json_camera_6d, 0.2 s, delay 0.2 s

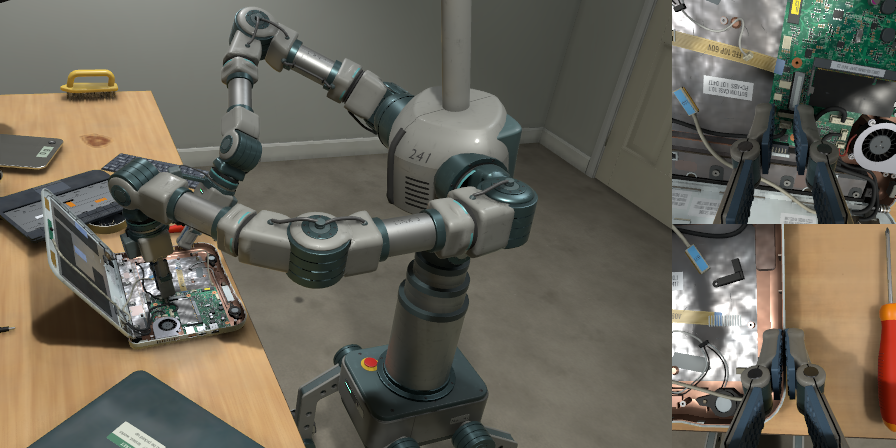R -307 33 1338, -54 81 20, -42 -47 78, 2. L -310 111 1187, 6 80 59, 51 49 -71, 14. Base. Camera 778, 11 -85 -51
{"right": {"position": [-0.307, 0.033, 1.338], "rotation": [-0.728, -0.340, -0.595, -0.416, -0.471, 0.778], "gripper": 0.002}, "left": {"position": [-0.310, 0.111, 1.187], "rotation": [0.860, -0.344, 0.378, 0.508, 0.489, -0.709], "gripper": 0.014}, "base": [0.000, 0.000, 0.000]}

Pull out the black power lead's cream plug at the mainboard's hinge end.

{"right": {"position": [-0.306, 0.033, 1.337], "rotation": [-0.726, -0.343, -0.596, -0.418, -0.467, 0.779], "gripper": 0.000}, "left": {"position": [-0.312, 0.115, 1.187], "rotation": [0.917, -0.280, 0.283, 0.392, 0.508, -0.767], "gripper": 0.014}, "base": [0.000, 0.000, 0.000]}
